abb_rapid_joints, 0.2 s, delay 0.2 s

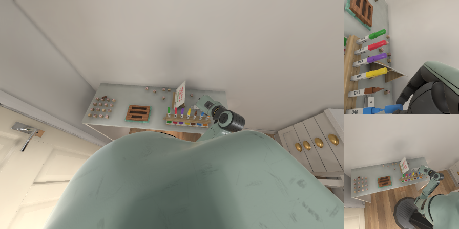R joints 84 7 137 47 -106 -75, 273 -393 192, 18 -50 -84, 98 19 10, 1, tips 19 41 148, 22 69 150, 9 54 76, -13 52 67. Torso joints 664. Base. Head -33 62. Camera 84 -35 775, 39 -25 -88, -54 -84 0
MoveAbsJ [84.0,7.0,137.2,47.0,-106.4,-74.8], vmax, fine, tool0;
g_MoveTo 1.3;
Set_thumb [19.1,41.1,148.5];
Set_index [21.9,69.4,149.6];
Set_middle [8.5,53.6,76.1];
Set_ring [-13.4,51.9,66.9];
Set_torso [664.5];
Set_base [0.0,0.0,0.0];
Set_head [-33.0,62.1];

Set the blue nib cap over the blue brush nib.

MoveAbsJ [83.6,6.1,135.7,45.6,-105.6,-75.8], vmax, fine, tool0;
g_MoveTo 0.0;
Set_thumb [20.4,52.9,145.2];
Set_index [23.6,58.4,145.8];
Set_middle [8.5,53.6,75.9];
Set_ring [-13.4,51.9,66.8];
